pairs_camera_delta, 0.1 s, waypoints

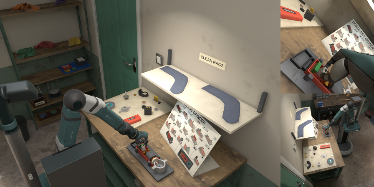R 18 324 1476, 12 87 48, 80 -37 48, 9, tips 15 30 124, 15 62 125, 7 45 62. Base. Camera 1139, -2 -84 -54

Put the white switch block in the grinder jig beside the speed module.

position x=+1 y=+5 z=+4 rotation rx=-0.3 ry=-0.4 rz=+1.9 grip=-9 thumb thumb_x=+0 thumb_y=+8 thumb_z=-2 index index_x=+1 index_y=-8 index_z=-2 middle middle_x=+0 middle_y=+0 middle_z=+0 | base forward=-1 left=+0 turn_left=+0.0
